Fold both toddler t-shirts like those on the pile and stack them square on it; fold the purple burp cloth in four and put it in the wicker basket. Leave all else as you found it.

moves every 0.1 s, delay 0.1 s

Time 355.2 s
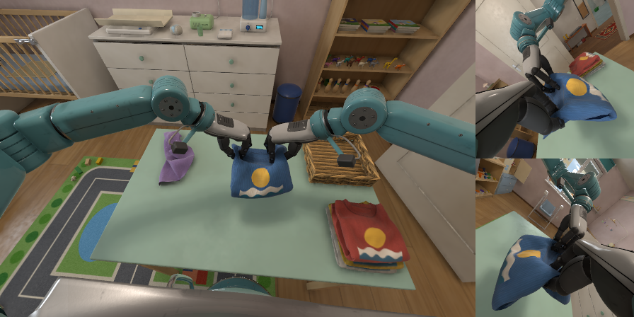C552 R530597324486599506407485533002t516532625i523550626m502549626e618555275 L505597327512599502402513484001t514464625i518447626m505448626e408557299

R502499495 L500499496
hold
hold
hold
hold
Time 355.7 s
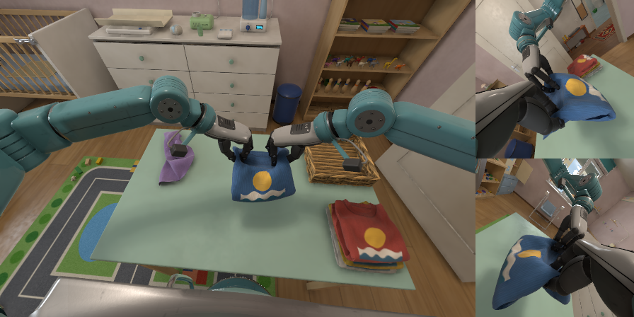C552 R530597322486599505406485532002t516532625i523550626m502549626e620555274 L505597324512599501402512484001t514464625i518447626m505448626e408557299

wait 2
B499497500
B497490500
L500500500 B494479500
B491468500
B489458500
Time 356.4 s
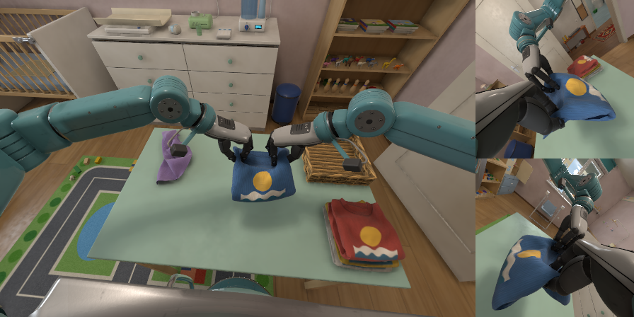C552 R530597321487599505406486532002t516532625i523550626m502549626e621555274 L506597324512599501402512484001t514464625i518447626m505448626e408557299

B487451500
B484445501
B483441501
B483438500
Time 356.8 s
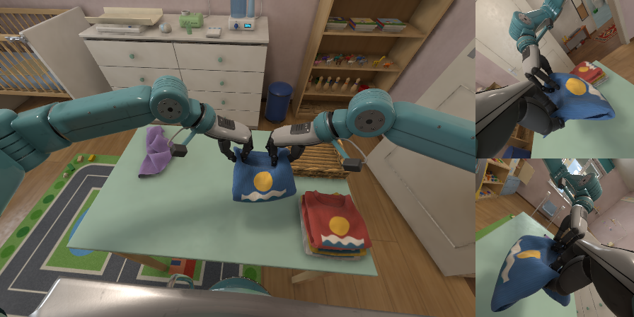C552 R530597321486599505406485532002t516532625i523550626m502549626e620555274 L505597324512599501402512484001t514464625i518447626m505448626e408557299

B483438500
B483441500
B484445501
B486450501
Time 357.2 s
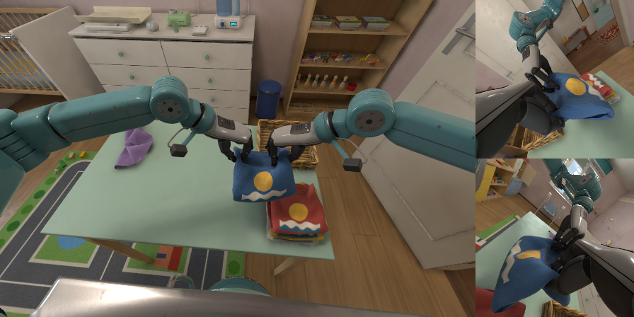C552 R530597322486599505406485532002t516532625i523550626m502549626e619555274 L505597324512599501402512484001t514464625i518447626m505448626e407557299

B489457500
B491467500
B493477500
B496487500
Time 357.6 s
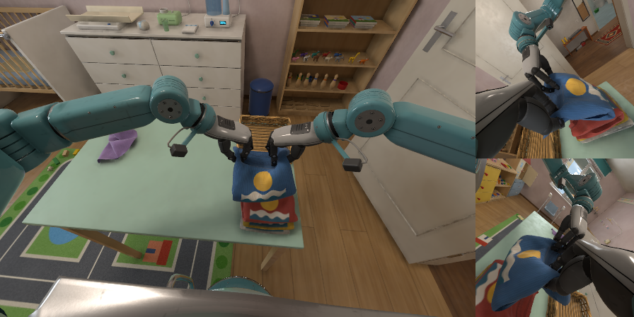C552 R530597322486599505407485532002t516532625i523550626m502549626e619555274 L505596324512599501402512484001t514464625i518447626m505448626e407557299

hold
hold
hold
hold
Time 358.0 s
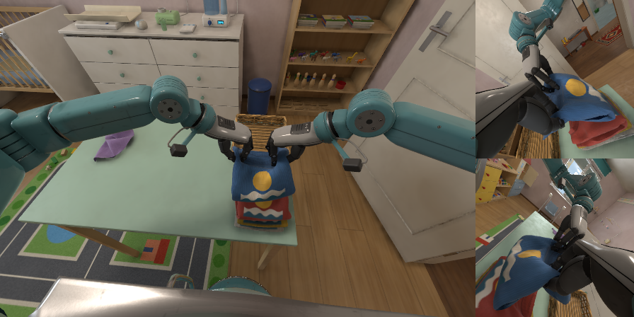C552 R530597322486599505407485532002t516532625i523550626m502549626e620555274 L505597324512599501402512484001t514464625i518447626m505448626e408557299

hold
hold
hold
R501501498 L501501499500501500500
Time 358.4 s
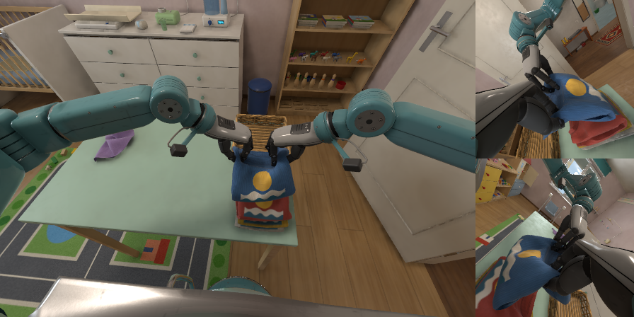C552 R530597322486599505406485532002t516532625i523550626m502549626e620555274 L505596324512599501402512484001t514464625i518447626m505448626e408557299

R502503496500501500500 L503503498
R504505494500502500500 L504505497500502500500
R506506492500503500500 L504507496500503500500
R506508491500503500500 L505509495500503500500
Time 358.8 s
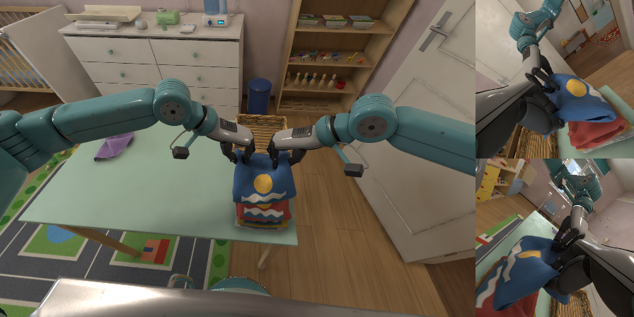C552 R531598320486599506407485534002t516532625i523549625m502549626e621555273 L507598323512599501402512487001t514464625i518447626m505448626e408557300

R507510490500504500500 L505510495500503500500
R507511491499504500500 L505511495500504501500
R506512492499504500500 L505511496500504501500
R505512493500504500500 L504512497500504500500
